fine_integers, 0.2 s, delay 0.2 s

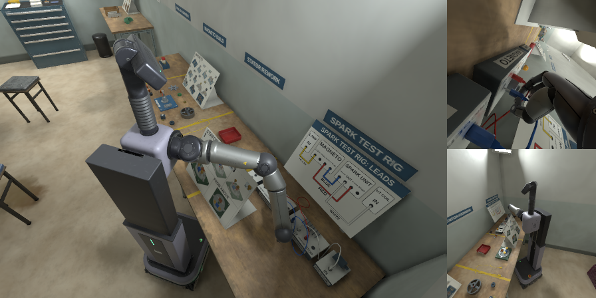R 142 -582 79, 76 -49 -42, 56 83 4, 3, tips 15 27 90, 15 48 91, 5 37 52, -8 36 47. Base. Camera -432 -428 986, 66 19 -73, 30 -95 3
14155,-58221,7851,6180,19189,-3355,254,1477,2737,8986,1539,4755,9150,527,3748,5245,-818,3620,4711,0,0,0

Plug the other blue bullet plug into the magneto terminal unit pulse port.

14108,-58224,7157,6180,19223,-3360,0,1552,3406,8683,1656,4125,8803,525,3774,5324,-817,3628,4714,-14,16,1
